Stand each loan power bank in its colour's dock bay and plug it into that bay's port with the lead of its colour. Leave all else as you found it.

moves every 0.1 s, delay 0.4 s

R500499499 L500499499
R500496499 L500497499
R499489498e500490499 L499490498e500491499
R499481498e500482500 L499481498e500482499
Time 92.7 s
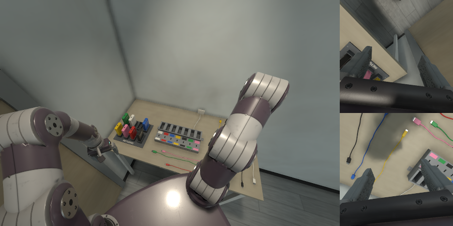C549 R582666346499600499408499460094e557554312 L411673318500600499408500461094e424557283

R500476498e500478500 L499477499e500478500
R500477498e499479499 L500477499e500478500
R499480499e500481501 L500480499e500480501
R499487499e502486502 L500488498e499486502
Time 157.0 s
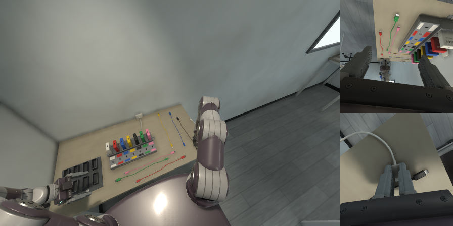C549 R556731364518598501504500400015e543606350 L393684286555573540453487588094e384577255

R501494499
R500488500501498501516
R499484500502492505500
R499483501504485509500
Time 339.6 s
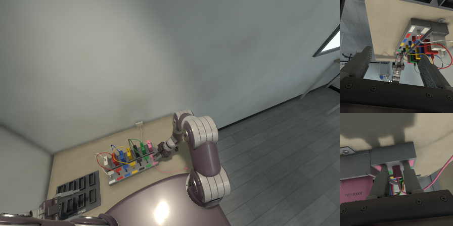C549 R471720333435571472541501409030e513612334 L392684265556573540454487588094e381576240

R525481493502500493512
R533487489505501484500
R538495485509502474500
R540502484512503464500
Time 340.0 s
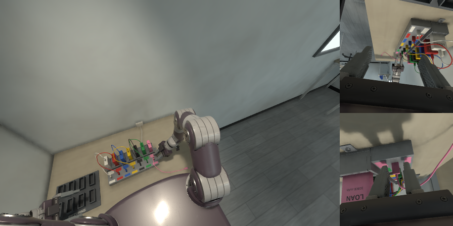C549 R474717333436572472541500409030e515609334 L392684265556573540453487588094e382576240

R542505485513504458500
R544505486514504456500
R545503487515504456500
R545501488515504456500
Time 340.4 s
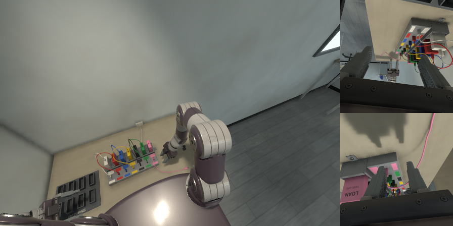C549 R488713329459590482538498407042e516595329 L392684265556573540454487588094e381576240

R544500488515504457500
R538503488513503463500
R529508489510502471500e459546487
R518511493506501482500e473538493
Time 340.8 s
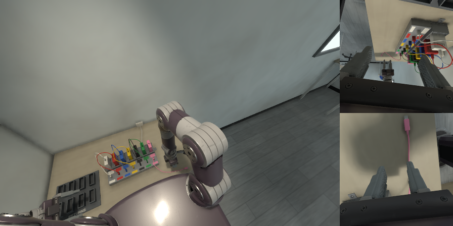C549 R507714323521598503530497405042e499588321 L392684266556573540453487588094e381576241

R509511496503500492500e489525496 Le498500500
R504507499501500497500
R502503499
hold
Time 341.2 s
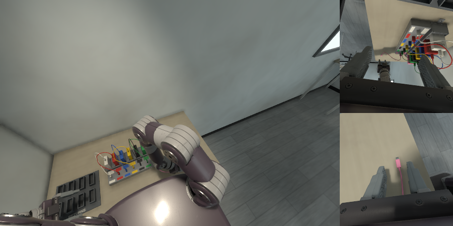C549 R521716319565574516525500403042e476602316 L392683266555573540453487588094e382575241

hold
R506506502500498500479
R511514504500496500500
R512518504501496500500
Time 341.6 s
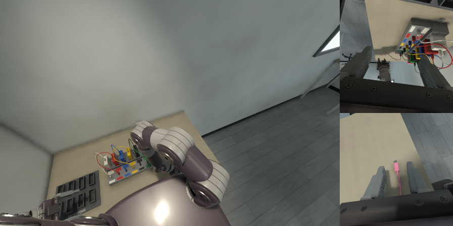C549 R522718318569571517524500403042e473609315 L392683266556573540454487588094e381576241

R510518503501496500500
R506515501
R502511500
R501506500
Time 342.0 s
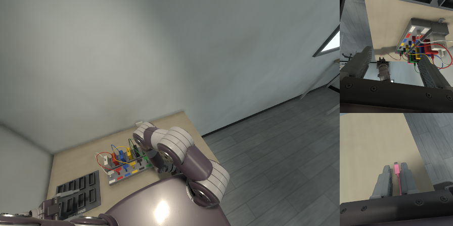C549 R525723320568570520528500404021e474613316 L392683266556573540453487588094e382576241

R501503500500500501479
hold
R500503502
hold
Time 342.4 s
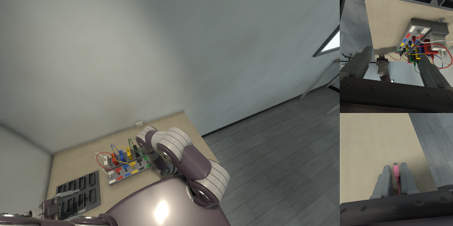C549 R527728320568570522531500405021e476620316 L392683266556573540453487588094e382576241

hold
hold
R500496502
R498488503501500503500
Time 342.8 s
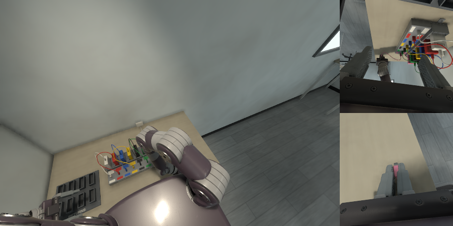C549 R527728320568570522530500405011e476620316 L392684266556573540453487588094e382576241

R493475503502500508500
R485463504502499514500
R476456506503499522500
R470453507502499528500
R467452507500498529500
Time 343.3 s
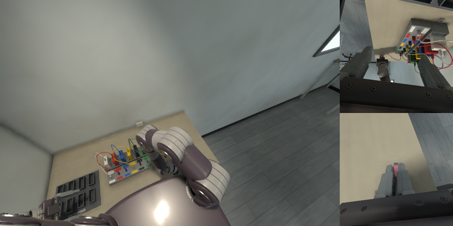C549 R527726320567571522531501405011e476617316 L392683266556573540453487588094e382575241

R465452509498497529500
R461454511496496528500
R457457513493495526500
R454460516490494525500
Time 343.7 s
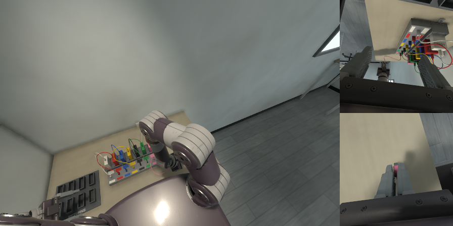C549 R516708323541588526530514406011e488588312 L392683266556573540454487588094e382576241

R452461518488493525500
R450462517486492525500
R449465516485491525500
R446473513483491526500
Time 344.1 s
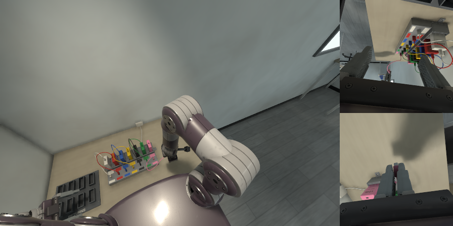C549 R498688328501598522527521406011e508564303 L391683266556573540454487588094e381576241

R443483510482491526500
R446494510484493523500
R456505512487495519500
R477518518492497512500
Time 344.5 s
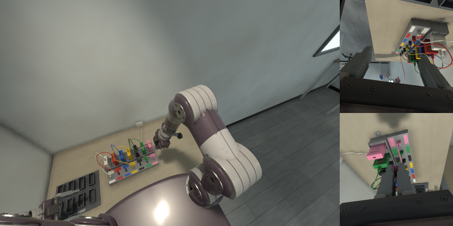C549 R477673334465594500532512406011e514558305 L392683266556573540453487588094e381576241

R498528524497499506500
R514534527500501503500
R522536526
R521534520
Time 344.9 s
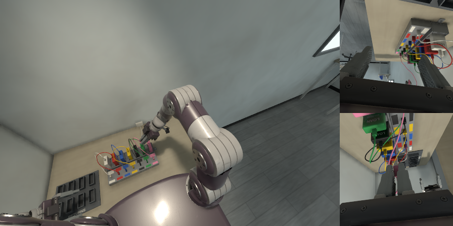C549 R455670338440575474540500408011e508570319 L392683266555573540453487588094e381576240

R517530513
R511522507
R507513504
R504506501
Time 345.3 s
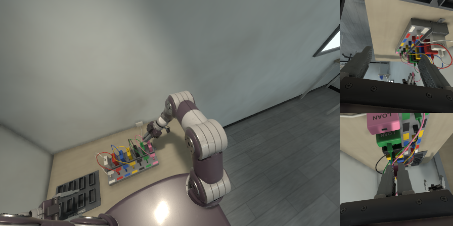C549 R458684349436571471541500409011e509585332 L392683265555573540453487588094e381575240

R502501500
hold
hold
R501503500
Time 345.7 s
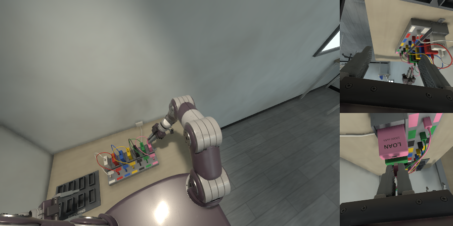C549 R463694353436571471541500409011e511594336 L392683265556573540453487588094e381576240

R502506500
R502504500
hold
hold
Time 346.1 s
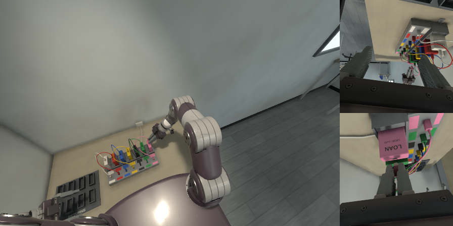C549 R463695353436571472541500409011e511594337 L392683265556573540453487588094e381576240

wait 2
R500501499
R499503499
R499504499
R501504499
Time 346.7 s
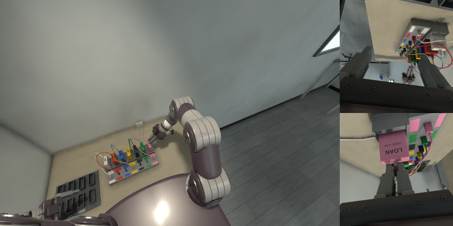C549 R463697353436571472541500409011e511595337 L392683265556573540453487588094e381576240

R502504499
R501505499
R501504499
hold
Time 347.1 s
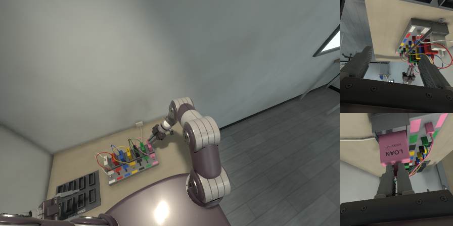C549 R463698353435571471541500409011e511597337 L392683265556573540453487588094e381576240

hold
R501504499
R501505499
R501506499
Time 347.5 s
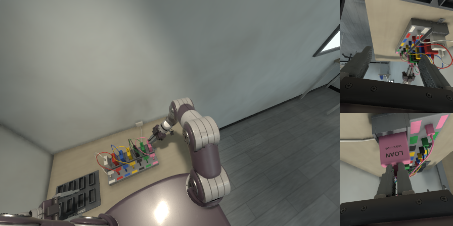C549 R463699353435570471541500409011e511598338 L392683266556573540453487588094e381576241

R501507499
hold
hold
hold
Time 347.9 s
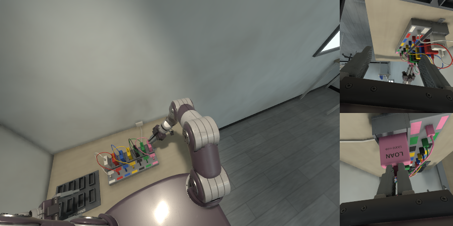C549 R463699354435570471541500409011e511598338 L392683266556573540453487588094e381576241

R501504499
R502501499500500498515
R502500499
R502500499
hold
R502498499
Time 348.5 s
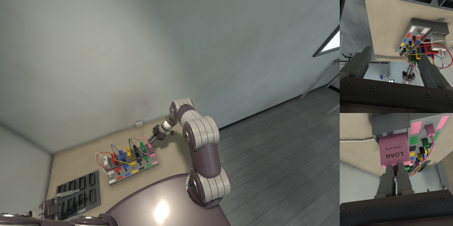C549 R463699354434570471541500409011e511599339 L392684266556573540453487588094e381576241

R504494501
R507489503501500500500e506492497
R512483503504501500500e509486491
R517479502507503500540e512476487 Le501500500
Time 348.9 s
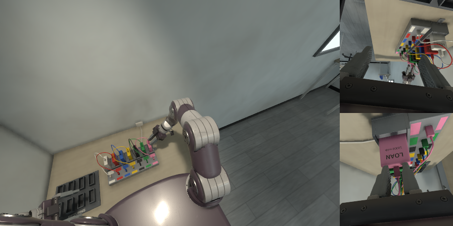C549 R463699353435571471541500409026e511598338 L392683265556573540454487588094e381575240

R518478498516507500540
R518481491524510499540
R520483480527514497538e511468444
R522484471524517495500e508471441 Le501500500
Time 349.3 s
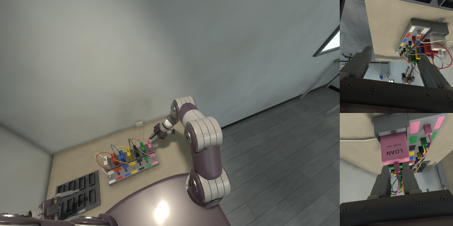C549 R466695354435571473540502408026e513594336 L392683265556573540453487588094e382575240

R526485462512516493500
R527485457499514494500
R524485457487512500500
R520486460480509505500
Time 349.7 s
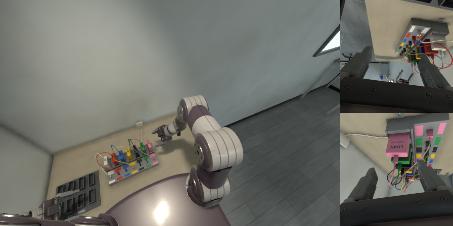C549 R474687350435576507526531409093e519580319 L392684265556573540454487588094e381576240

R513489471481506507500
R507492482486504506500
R503496492492501504500
hold
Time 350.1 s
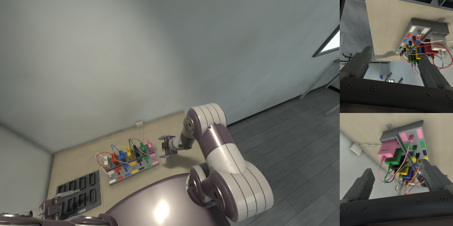C549 R485681333444580523507532406094e523568301 L392684266556573540454487588094e382576241

R500499500499500501500
hold
hold
hold
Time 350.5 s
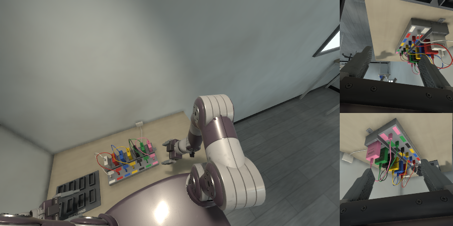C549 R489677323440579510499512401094e526564304 L392684266556573540453487588094e382576241

hold
hold
hold
hold
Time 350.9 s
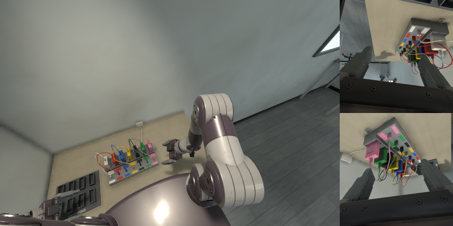C549 R489677323439579510499511401094e526564305 L392684266556573540453487588094e382576241

hold
hold
hold
hold
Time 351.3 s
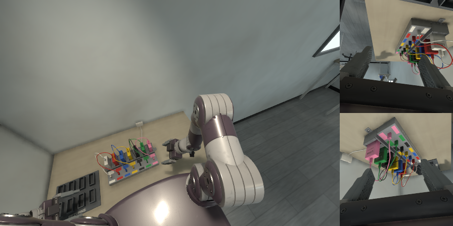C549 R489677323439579510499511401094e526564305 L392684266556573540453487588094e382576241

done
